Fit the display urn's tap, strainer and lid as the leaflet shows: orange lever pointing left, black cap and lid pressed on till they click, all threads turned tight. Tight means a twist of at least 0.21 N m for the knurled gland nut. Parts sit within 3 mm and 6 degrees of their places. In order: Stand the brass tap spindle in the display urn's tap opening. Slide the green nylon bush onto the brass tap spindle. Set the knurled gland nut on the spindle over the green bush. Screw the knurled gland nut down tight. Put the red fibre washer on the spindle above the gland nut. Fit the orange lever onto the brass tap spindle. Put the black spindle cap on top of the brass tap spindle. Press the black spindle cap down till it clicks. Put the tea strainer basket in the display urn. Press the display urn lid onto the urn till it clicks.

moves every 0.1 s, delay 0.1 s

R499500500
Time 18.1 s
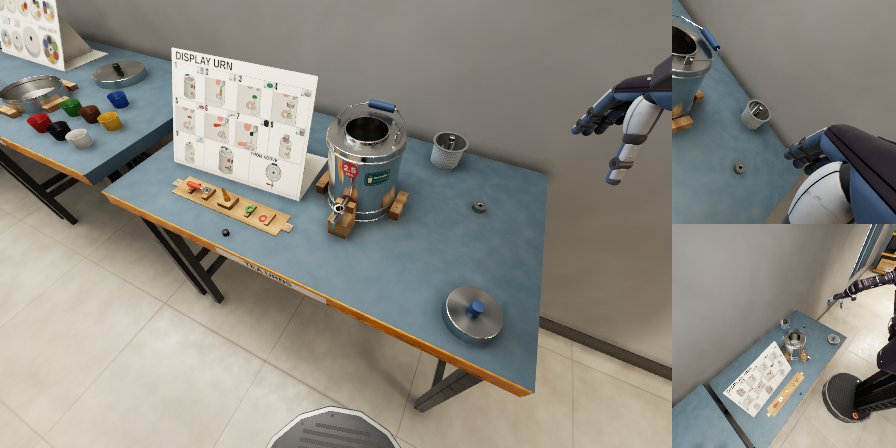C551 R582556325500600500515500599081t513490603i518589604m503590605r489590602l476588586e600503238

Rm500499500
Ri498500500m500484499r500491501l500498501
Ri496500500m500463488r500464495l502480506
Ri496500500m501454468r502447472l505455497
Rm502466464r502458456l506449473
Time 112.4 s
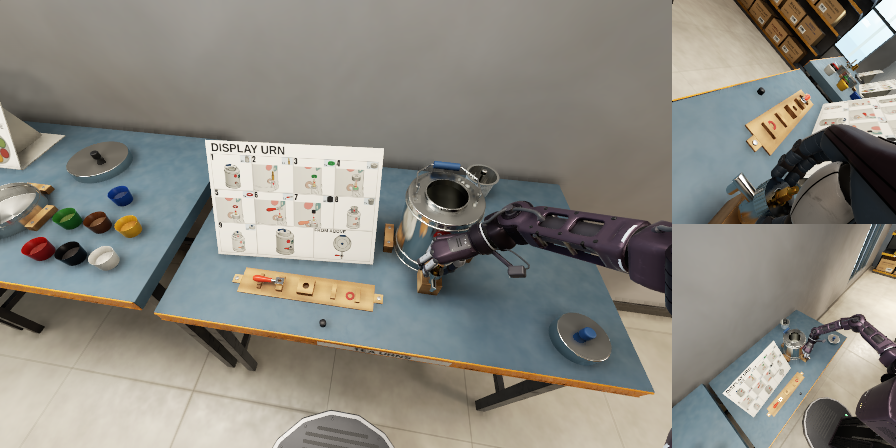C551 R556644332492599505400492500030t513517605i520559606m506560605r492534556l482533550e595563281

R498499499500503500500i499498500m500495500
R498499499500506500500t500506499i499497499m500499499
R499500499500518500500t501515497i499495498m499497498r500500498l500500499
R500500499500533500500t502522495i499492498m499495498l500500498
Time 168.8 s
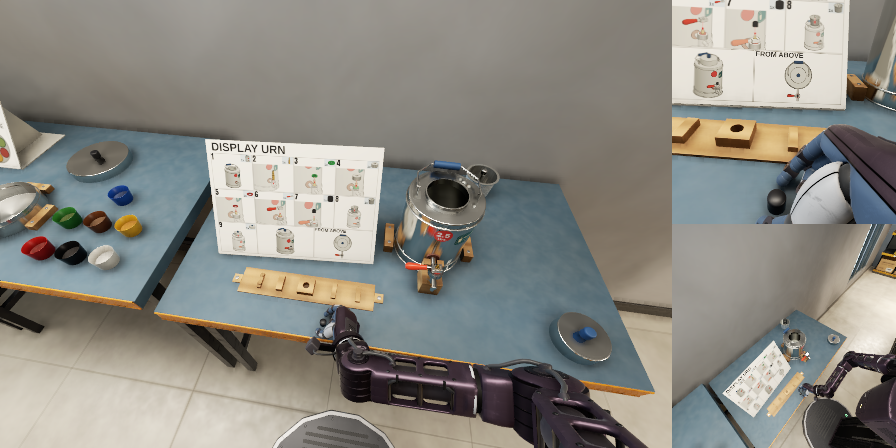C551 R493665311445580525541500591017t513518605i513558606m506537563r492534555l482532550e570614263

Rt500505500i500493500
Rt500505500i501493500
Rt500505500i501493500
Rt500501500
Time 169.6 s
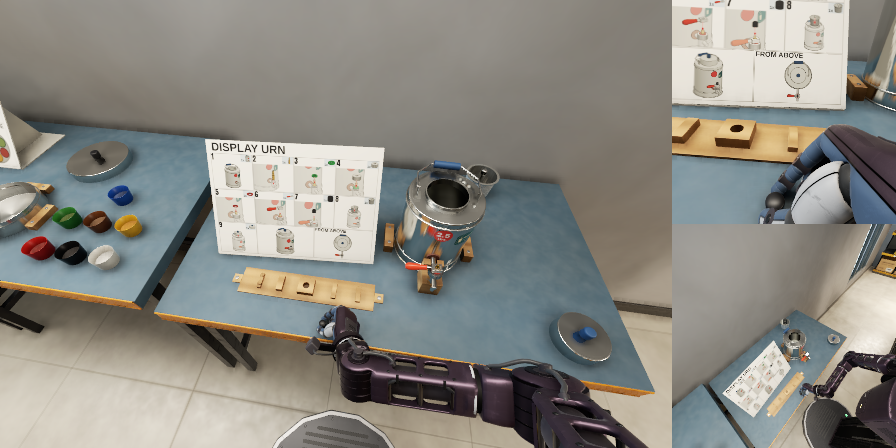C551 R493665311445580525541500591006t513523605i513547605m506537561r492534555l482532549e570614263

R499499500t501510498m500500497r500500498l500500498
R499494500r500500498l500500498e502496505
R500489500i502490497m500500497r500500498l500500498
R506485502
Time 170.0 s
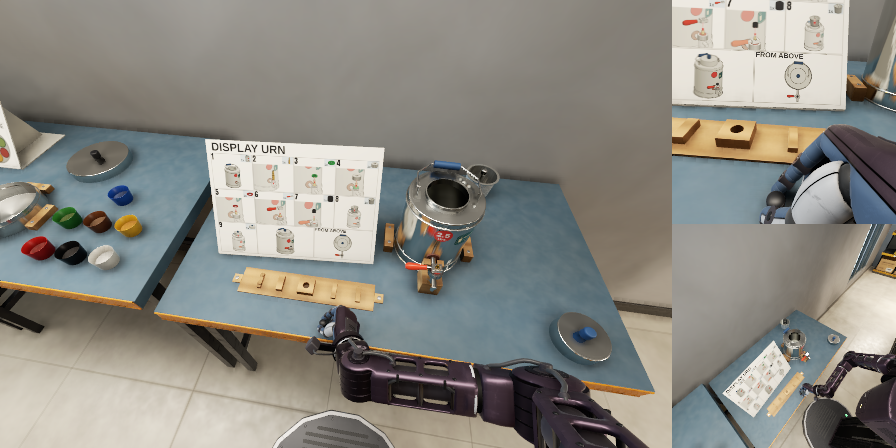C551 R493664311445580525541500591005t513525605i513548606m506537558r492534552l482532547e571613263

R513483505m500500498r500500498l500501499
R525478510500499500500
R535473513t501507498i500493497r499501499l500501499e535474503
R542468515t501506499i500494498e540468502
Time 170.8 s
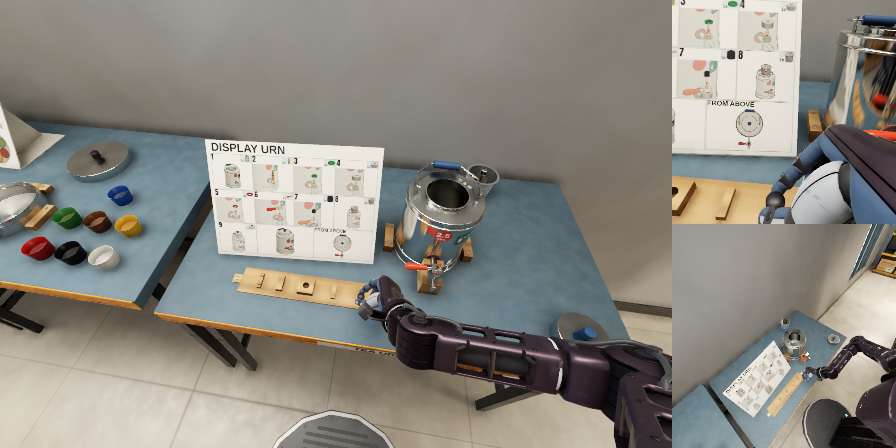C551 R516644319445580525541500591006t513524605i513548606m506537556r491534549l482534545e593595264

R546469517
R548472517e527460485
R550477518500499500500
R550488518
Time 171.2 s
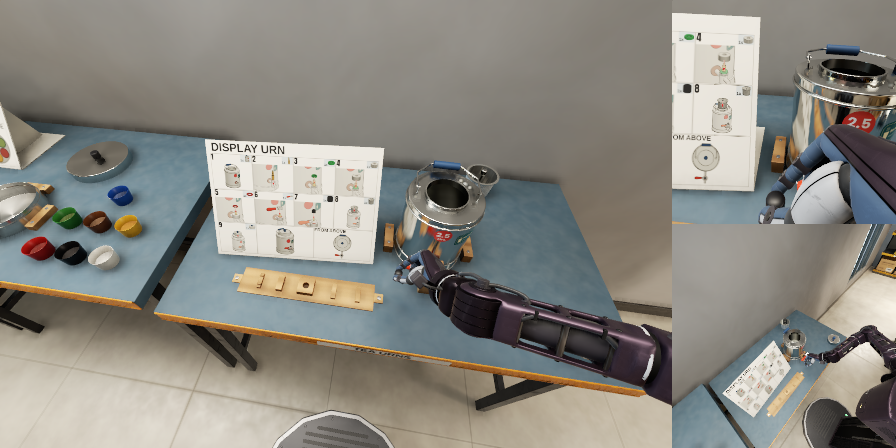C551 R535631326444580524540500592005t514525604i513548606m506537557r492534550l482534546e605579258

R548500517
R536510513
R520516507
R507513503
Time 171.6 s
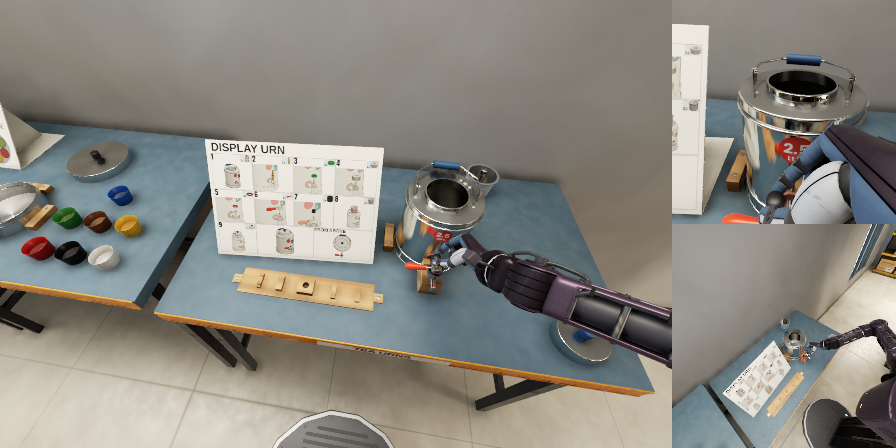C551 R554629332444579524539500592005t514525604i513548606m506537557r492534550l482534546e611571253

Rt500507499i501493498
hold
Ri501492498
Rm500500499
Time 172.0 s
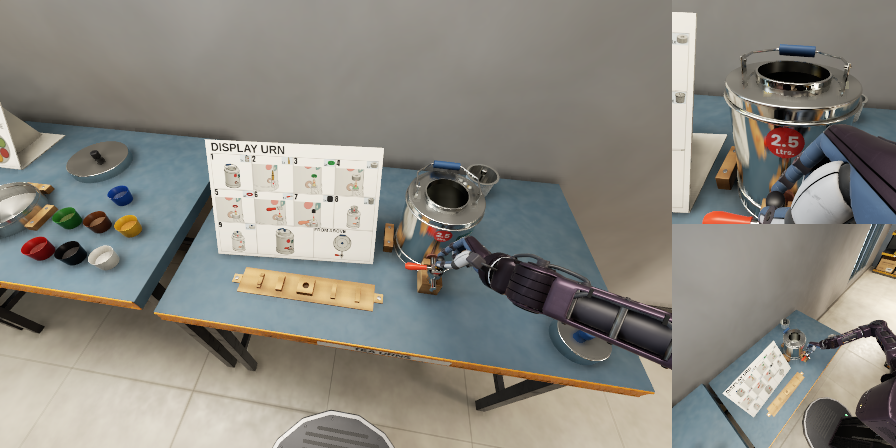C551 R557633333444579524539500592005t513524605i513548606m506537557r492534550l482534546e610572252

hold
hold
R500505499
R500510498
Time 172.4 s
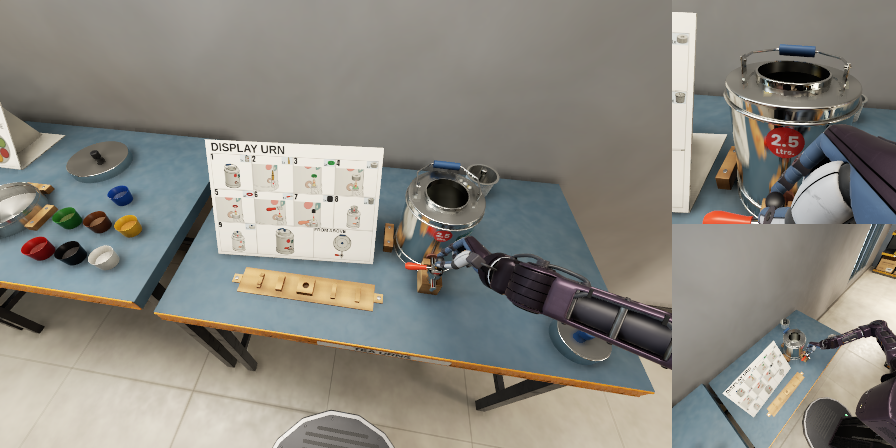C551 R556633333444579524539500592006t513524605i513548606m506537556r492534550l482534546e610572252

R500511498
R499509500
R499506500
hold
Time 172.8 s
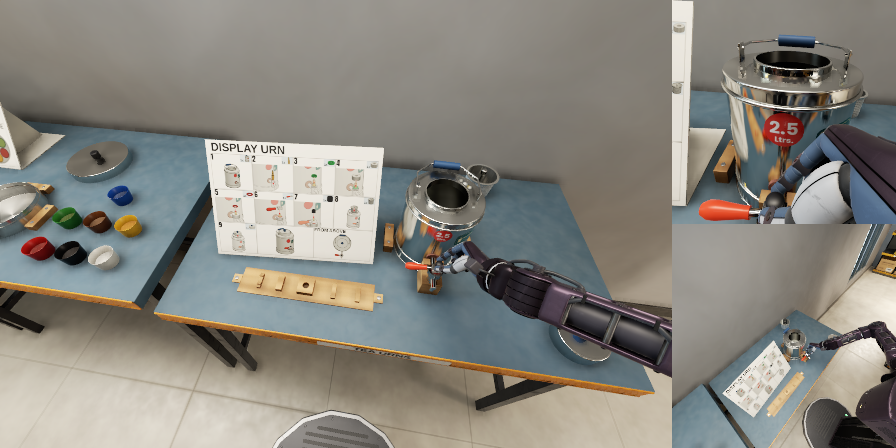C551 R557637333444579524539500592006t513524605i513548606m506537556r492534550l482534546e610574252

hold
Rt501508498
Ri501493497r500501500
hold
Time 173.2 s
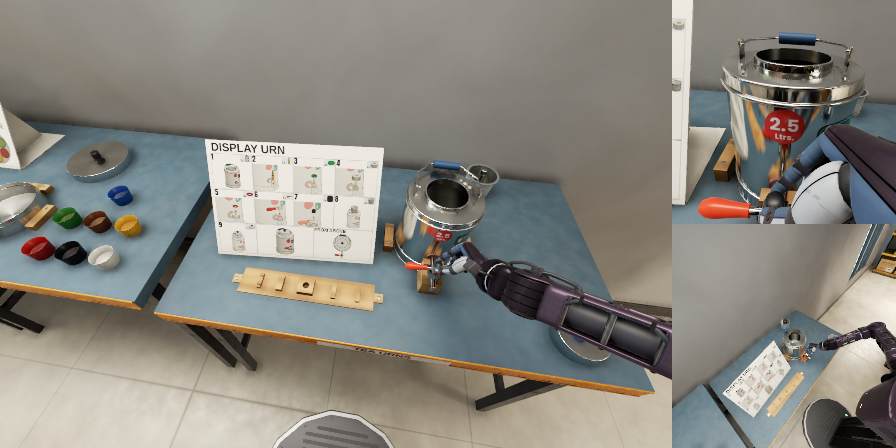C551 R557637333444579524539500592006t513524605i513548606m506537556r492534550l482534546e609575252

hold
Rt500508498i501492498r500500499
R499499500t500504499i501496499
Rt500499500i500499500r500500501
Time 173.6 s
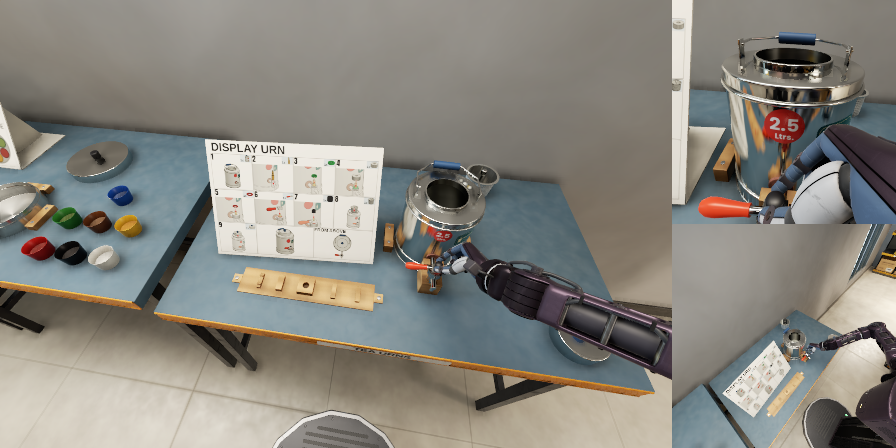C551 R557637333444579524539500592005t513524605i513548606m506537556r492535550l482534546e609575252

R499499500t500498500i500502500r500500501
Rt500496500i499504500
R499497500t500495500i499509499m500500502r500500501l500500501
R499493500t500498499m500499503r500500502l500499502
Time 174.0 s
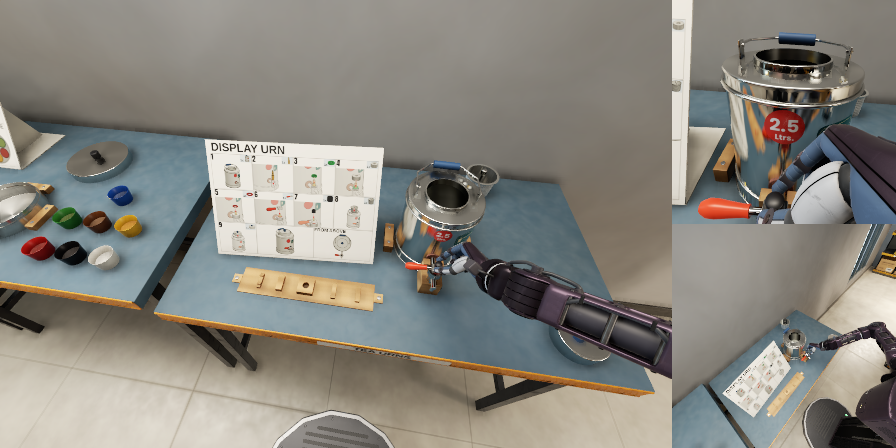C551 R557637333444579524539500592009t513522605i513550606m506537556r492535551l482534546e609575252

R499490499t500502499i500504499m500500504l500499503
R498489499i500501500m500499503r500500502l501499502
R499491500m499500502
R499495500m499500502r500500502l501500501
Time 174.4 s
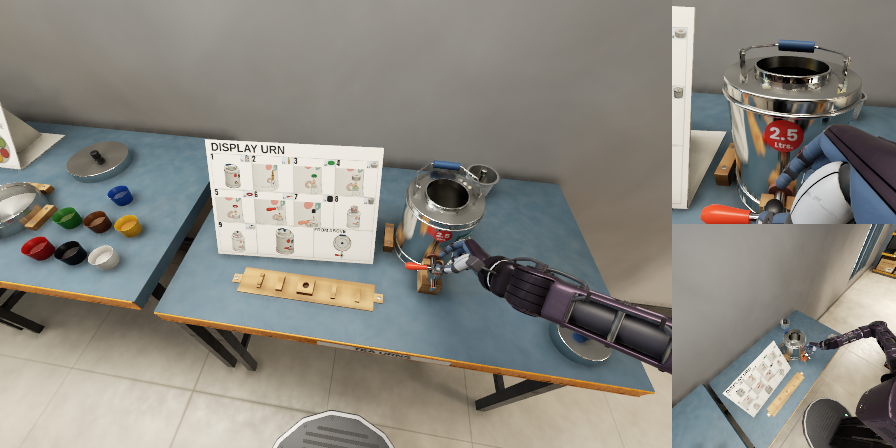C551 R557634333444580524539500592013t513521604i513557605m506536560r492535553l482533548e610573252

Ri500499500l500500501
hold
Rr500499501
R499500500500499499500t499504500i500495500
R499499500500496496500
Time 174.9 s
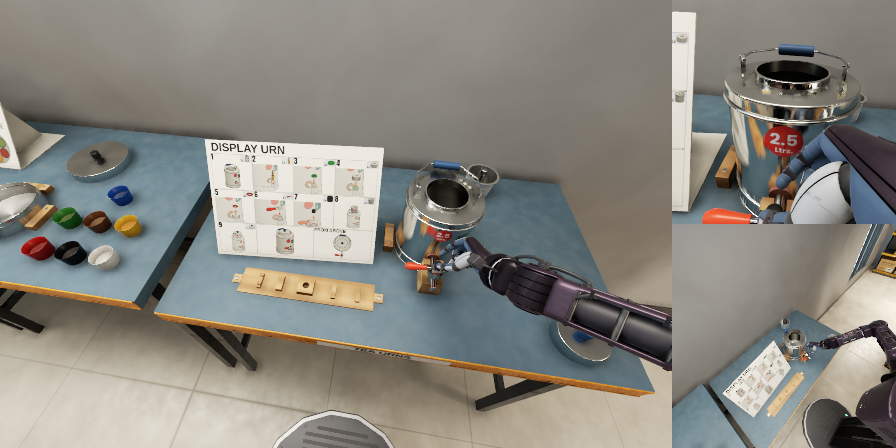C551 R557633333444580524539500592012t513522604i513556605m505536562r492534555l482532550e610572252

R498499500500493492500i500494500e500491507
R497498500501489487500t500503500i501494500
R497498501501485483500t500503501i501494500
R497498501501483480500t500503501i501494500
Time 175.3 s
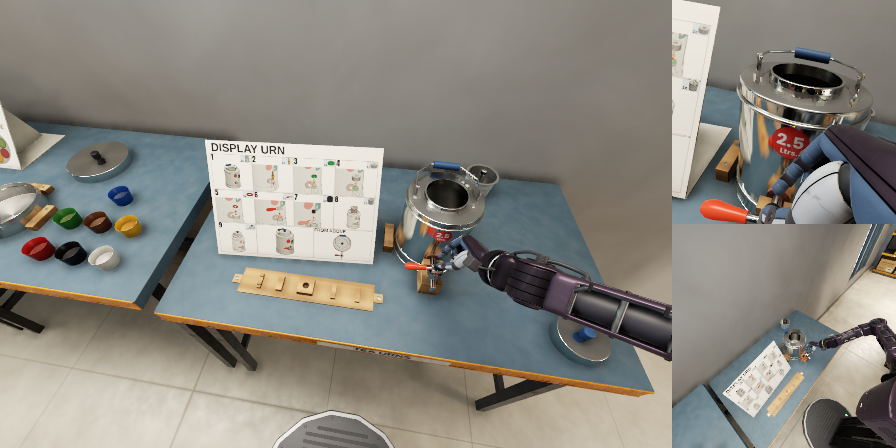C551 R557633333453586518527495596003t513526604i513549606m505536562r492534555l482532550e610570254

R496498500501482479500t500504500i501494499
R496498499501481478500t500506499
R496498499501481479500t500506500
R496498500501482480500t500505500e495485516
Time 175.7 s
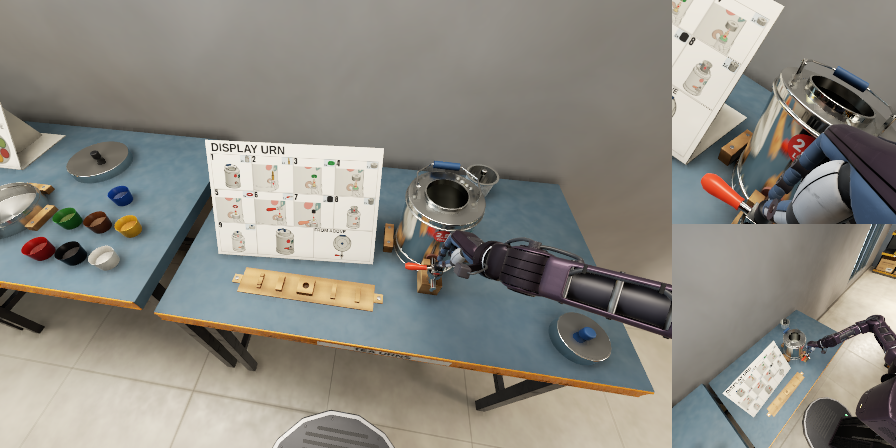C551 R556633332477597510499489599000t513531604i514542605m505536562r492534555l482532550e609565260

R497499500500484482500t500505500
R497499500500488486500t500505498i500495499
R498499499500492490500t501505498m500500498r500500498l500501499
Rt501505498i501494498m500500497l501501498
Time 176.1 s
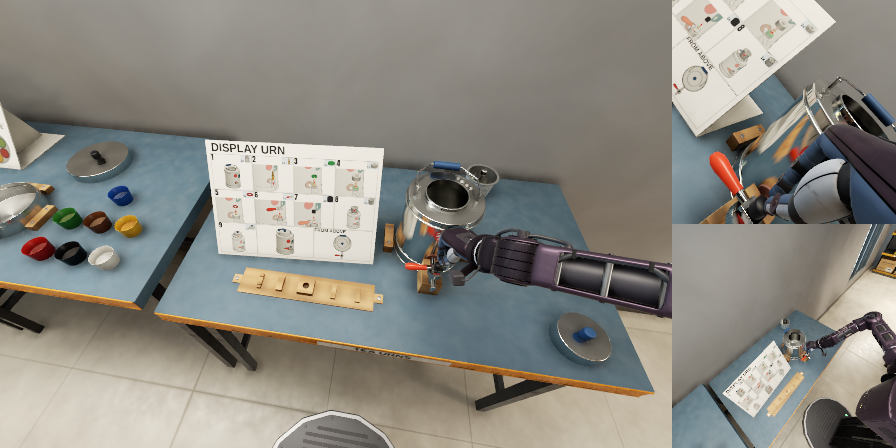C551 R556632332497600508477491597000t512534605i514543606m505536562r492534555l482532550e607560265

R499500499r500500497
Rm500500498l500500498
Rm500500498r500501498
Rl500500499
hold
Rt501505498
hold
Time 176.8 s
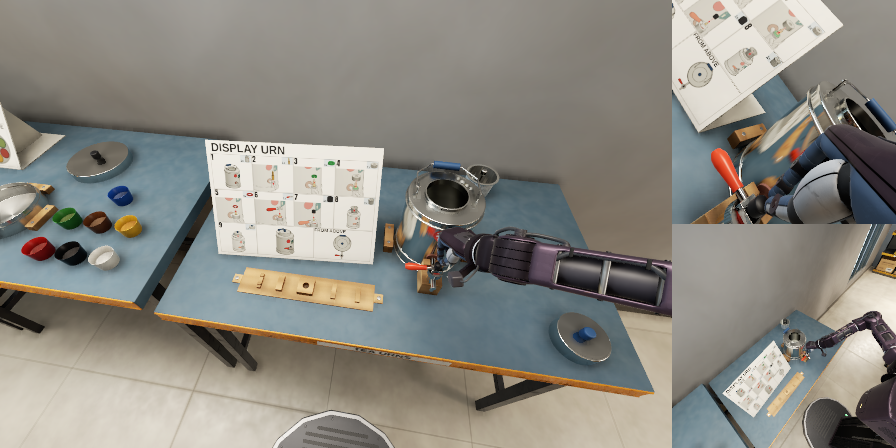C551 R556633332500600508475492597000t512534604i514542605m505536558r492535551l482533546e607559266

hold
Ri501496499
Rt501504499
R498499499
hold
Rt500505498
hold
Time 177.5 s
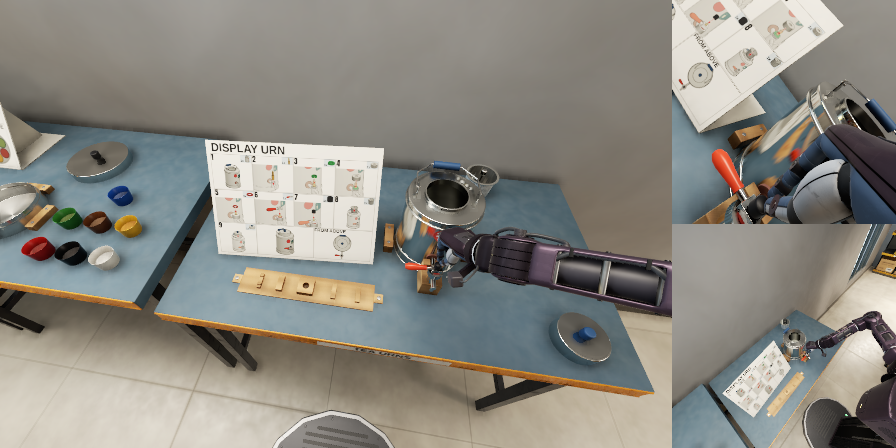C551 R556632332500600508475492597000t512533604i515542605m505536558r492535551l482533546e607559266

Rt500504498
Ri500497499
R499501500
R499504500501500500500
R499507500
R499509500
R499508500
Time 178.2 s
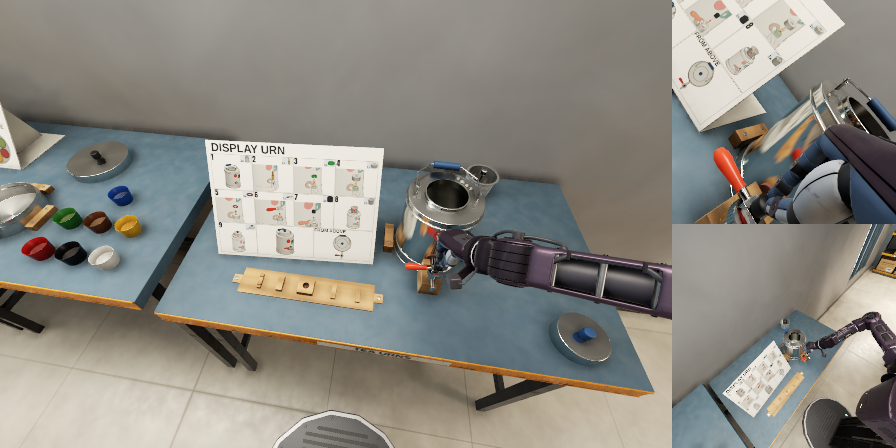C551 R556634332500600509475491596000t512533604i515542605m505536558r492535551l482533546e607561266

R500509500t501507498i501494498
R500512500t501508498
R501514500i501493497
R501515500
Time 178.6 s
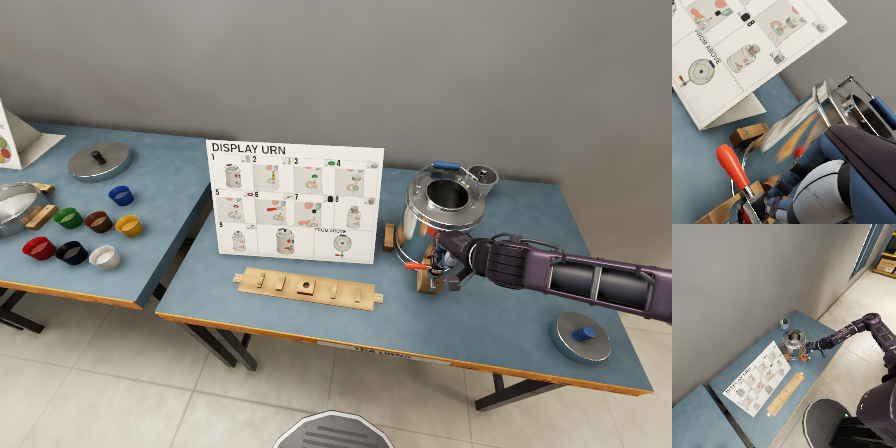C551 R556636333499599510475490596000t512533604i515542605m505536558r492535551l482533546e607562267

Rt502509497
hold
hold
R500506500t502508498i501494498
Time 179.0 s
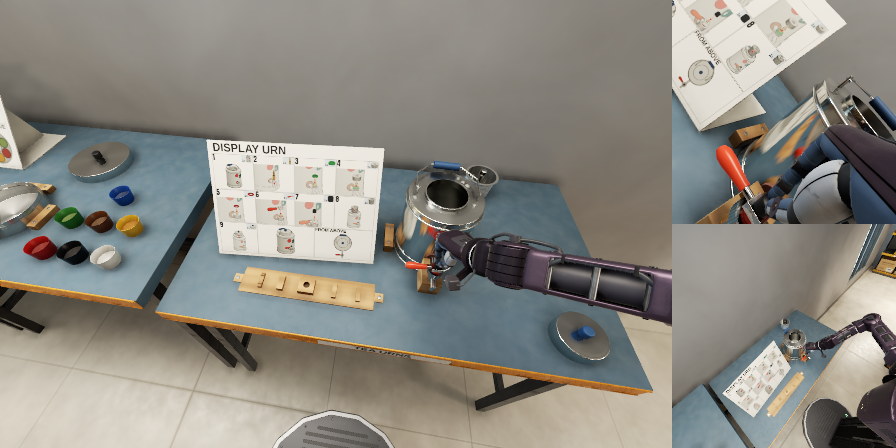C551 R557636334499599511475489596000t511532604i514542605m505536558r492535551l482533546e607563268

R500497499t502501500i500502500m500500502r500500501l500500501
R500490498499500501500t501493500i498510500m500500504r500499503
R501485497499501503500t501490500i498513500m500500504l500500501
R503487495499505509500t500491500r500499503l500500501
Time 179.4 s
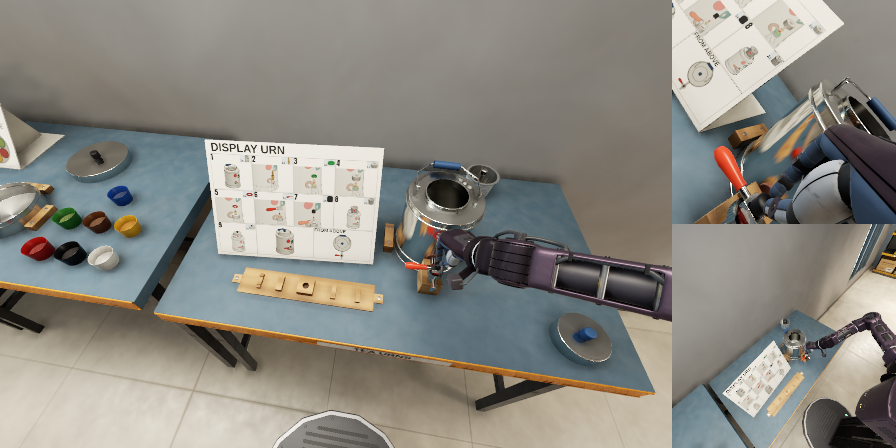C551 R556633332498600509475491596000t513530604i514548605m505536561r492534553l482533547e607561265

R506493494498508515500l500500501e508496485
R509498492497511521500i500502500l500500501
R511500491496512525500l500500501
R512500489496513526500l501499502
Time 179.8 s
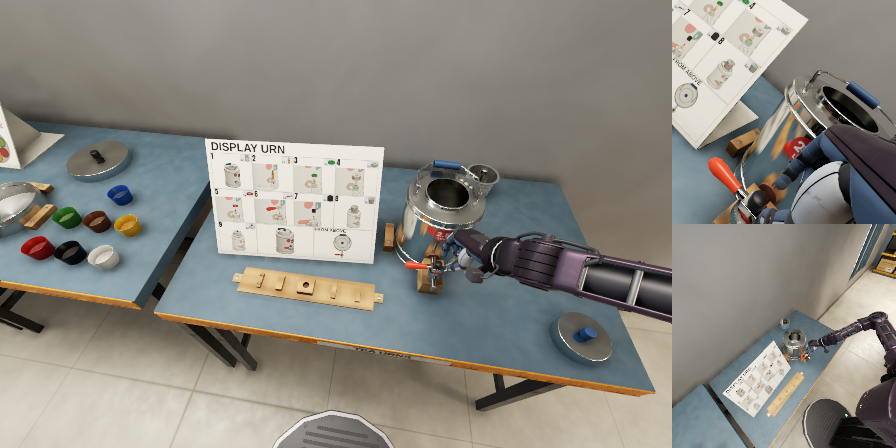C551 R559630330476597507490490599010t513523604i513555605m505536562r492533555l482533549e610559260

R512500489496513526500
R511501489497513525500l500500501
R509501491497512522500
R506501493497509517500
